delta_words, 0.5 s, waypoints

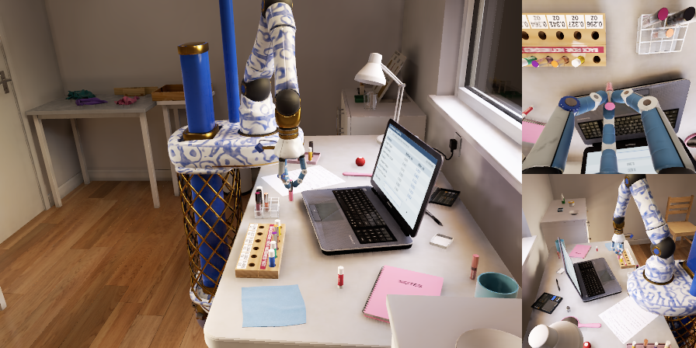R 61 531 1241, 0 100 1, 61 0 79, 9, tips 0 -11 146, 11 7 146, -12 7 146. Base. Camera 695, -2 37 93, 100 5 0

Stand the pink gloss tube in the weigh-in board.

R left 100 down 16 near 130 tipleft 1 close 9t500512494i483492490m515491491 B500500500
